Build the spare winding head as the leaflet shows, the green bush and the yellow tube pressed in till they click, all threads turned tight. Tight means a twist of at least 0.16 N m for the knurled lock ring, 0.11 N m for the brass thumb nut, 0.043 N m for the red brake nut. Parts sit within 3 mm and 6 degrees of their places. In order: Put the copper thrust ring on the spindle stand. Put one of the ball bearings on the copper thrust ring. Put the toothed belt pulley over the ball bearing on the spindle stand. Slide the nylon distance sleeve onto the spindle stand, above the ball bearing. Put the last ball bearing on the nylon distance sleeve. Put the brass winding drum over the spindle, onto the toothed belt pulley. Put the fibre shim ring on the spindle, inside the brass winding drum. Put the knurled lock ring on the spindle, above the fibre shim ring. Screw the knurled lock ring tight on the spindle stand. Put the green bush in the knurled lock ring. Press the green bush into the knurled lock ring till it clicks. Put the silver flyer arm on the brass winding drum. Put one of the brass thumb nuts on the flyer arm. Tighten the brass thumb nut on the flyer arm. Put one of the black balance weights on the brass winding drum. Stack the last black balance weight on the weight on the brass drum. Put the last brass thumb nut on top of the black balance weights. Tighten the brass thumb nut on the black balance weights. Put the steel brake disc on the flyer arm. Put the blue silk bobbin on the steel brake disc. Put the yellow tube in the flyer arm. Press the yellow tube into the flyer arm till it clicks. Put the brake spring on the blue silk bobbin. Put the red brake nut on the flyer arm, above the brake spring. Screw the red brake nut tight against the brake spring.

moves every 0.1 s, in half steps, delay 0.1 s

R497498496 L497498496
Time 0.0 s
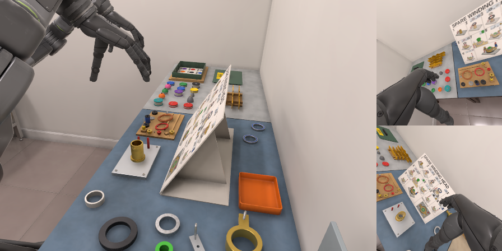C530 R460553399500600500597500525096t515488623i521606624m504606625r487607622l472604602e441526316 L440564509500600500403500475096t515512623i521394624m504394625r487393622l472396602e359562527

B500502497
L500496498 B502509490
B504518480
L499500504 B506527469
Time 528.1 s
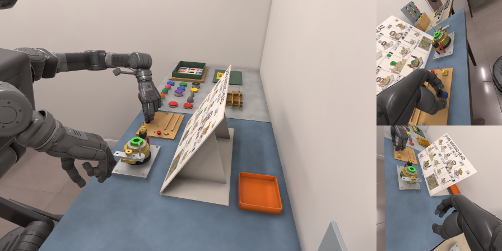C530 R450593356500600500583500556022t515528625i524565625m506565626r490540566l479539559e374567292 L461625485501600500459500591023t515472624i524434625m506435625r490459566l479461560e393589555

Lt500496500i500505500m500505500
Lt500496500i500505500m500505500
Lt500501500m500500499
Lt500493498i499503499m500503498r500500499l500500499
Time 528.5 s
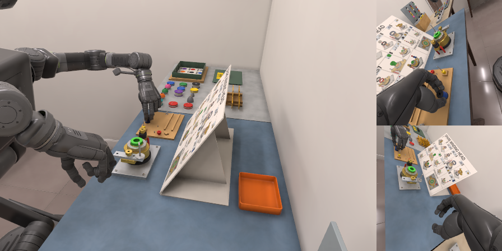C530 R450593356500600500583500556022t515528625i524565625m506565626r490540566l479539559e374567292 L461625485501600500459500591016t515470625i524439626m506439626r490459566l479461560e393589555

Lt501486496i499504498m500505497r500500497l500500497
Ll501500497
Lt501488497r500500497l501499497
Lt501490497i499505498m500506498r500500497l501499498
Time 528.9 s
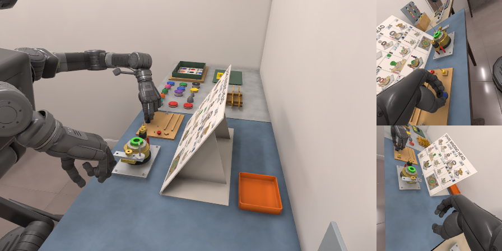C530 R450593356500600500583500556022t515528625i524565625m506565626r490540566l479539559e374567292 L461625485501600500459500591014t515468624i524440625m506439625r490459563l479461557e393589555

Ll501500498
Lr500500497l500500498
hold
Lt501489497r500499497l500500498
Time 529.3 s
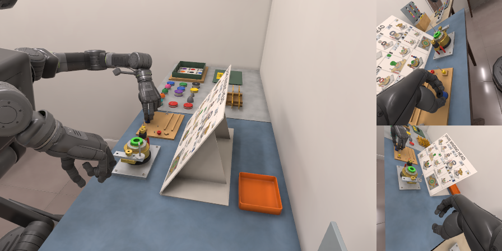C530 R450593356500600500583500556022t515528625i524565625m506565626r490540566l479539559e374567292 L461625485501600500459500591014t515469624i524440625m506439625r490459560l479460554e393589555

L498494500
L498488500r500499498l500499498
L498480498
L499472494
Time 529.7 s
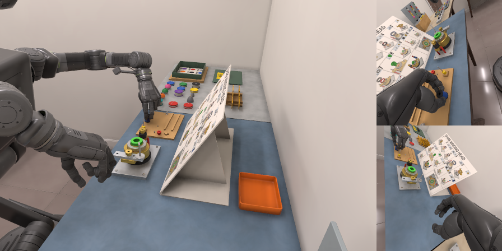C530 R450593356500600500583500556022t515528625i524565625m506565626r490540566l479539559e374567292 L461624485501600500459500591014t515469624i524440625m506439625r490458557l479460552e393589555

L500466488t502489497i499504499r499499499l500499499
L500462480
L501458471e524486489
L501454463
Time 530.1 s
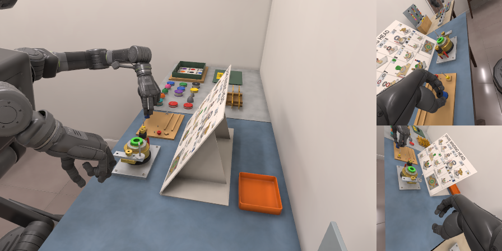C530 R450593356500600500583500556022t515528625i524565625m506565626r490540566l479539559e374567292 L461617482501600500459500591014t515469624i523440625m506439625r490458556l478458551e396588553

L502450455
L502448447
L502448436
L502454424
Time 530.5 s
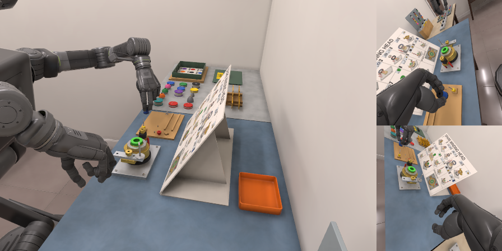C530 R450593355500600500583500556022t515528625i524565625m506565626r490540566l479539559e374567292 L462607472501600500459500591014t516469624i523440625m506439625r490458556l478458551e404585549

L504462412500498500500
L506472401e562482442
L507478397
L505480395
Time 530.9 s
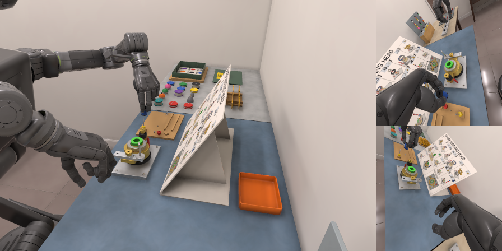C530 R450593355500600500583500556022t515528625i524565625m506565626r490540566l479539559e374567292 L463600453501600501458500591014t516469624i523440625m506439625r490458556l478458551e416582538

L504482400
L504480404
L506480411
L505482418
